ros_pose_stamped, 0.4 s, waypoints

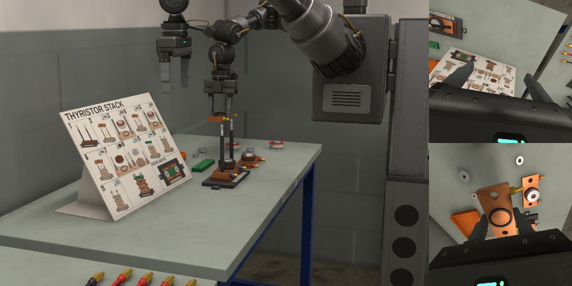R 512 -232 163, 0 12 -99, -100 2 0, 54. L 450 310 328, 0 0 -100, 0 100 0, 110. Base. Camera -77 1574 487, 31 -92 -22, -95 -32 0
right_pose: {position: {x: 0.5119, y: -0.2320, z: 0.1631}, orientation: {x: -0.700, y: 0.712, z: 0.042, w: 0.040}}
right_gripper: {position: 0.0538}
left_pose: {position: {x: 0.4497, y: 0.3104, z: 0.3280}, orientation: {x: 0.000, y: -1.000, z: 0.000, w: 0.000}}
left_gripper: {position: 0.1100}
base: {forward: 0.0000, left: 0.0000, turn_left: 0.000}

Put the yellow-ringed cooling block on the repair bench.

right_pose: {position: {x: 0.5281, y: -0.2705, z: 0.0730}, orientation: {x: -0.699, y: 0.713, z: 0.041, w: 0.041}}
right_gripper: {position: 0.0439}
left_pose: {position: {x: 0.4490, y: 0.3112, z: 0.3280}, orientation: {x: 0.000, y: -1.000, z: 0.000, w: 0.000}}
base: {forward: 0.0001, left: 0.0000, turn_left: 0.000}
